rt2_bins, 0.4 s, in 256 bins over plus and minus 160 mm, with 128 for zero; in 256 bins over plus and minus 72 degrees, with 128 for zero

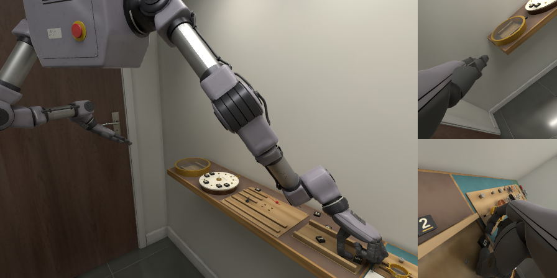R 30 -769 0, -26 -5 -96, -17 -98 10, 15, tips 16 25 108, 23 67 110, 5 43 74, -11 40 66, -27 37 59. L 241 239 108, 0 0 -100, -82 57 -1, 29, tips 56 -104 75, 30 -143 96, 5 -153 102, -20 -145 97, -44 -123 85. Base. Camera -555 -583 466, 90 35 -28, 36 -93 0

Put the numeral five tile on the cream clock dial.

0 128 128 128 128 128 128 234 128 132 128 128 123 128 128 128 128 128 128 128 128 128 128 128 128 128 128 128 128 178 128 128 128 128 128 128 128 128 128 128 128 128 128 128 128 128 128 128
